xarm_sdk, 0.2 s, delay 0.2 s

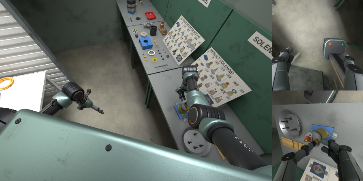R 530 -233 940, -30 -25 -92, 72 57 -39, 20, tips 0 -20 146, 12 17 147, -12 17 147. L 290 361 980, 0 0 -100, 0 -100 0, 126, tips 0 75 145, 12 -74 147, -12 -74 147. Base. Camera 111 21 1661, 49 12 -86, 25 -97 0
right.set_servo_cartesian([530.1, -233.4, 939.6, -156.8, 0.6, 128.8])
right.set_gripper_position(132)
right.move_thumb(0.0, -19.6, 145.9)
right.move_index(11.5, 17.1, 147.0)
right.move_middle(-11.5, 17.1, 147.1)
left.set_servo_cartesian([289.9, 360.9, 979.6, 180.0, -0.3, 0.1])
left.set_gripper_position(850)
left.move_thumb(0.0, 75.1, 145.4)
left.move_index(11.5, -74.1, 146.5)
left.move_middle(-11.5, -74.1, 146.5)
base.move(0.0, 0.0, 0.0)

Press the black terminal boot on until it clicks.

right.set_servo_cartesian([525.8, -235.8, 924.4, -158.0, 0.0, 129.0])
right.set_gripper_position(25)
right.move_thumb(0.0, -9.2, 144.1)
right.move_index(11.5, 17.6, 146.9)
right.move_middle(-11.5, 18.0, 147.1)
left.set_servo_cartesian([292.3, 359.8, 979.5, 180.1, -0.1, 0.1])
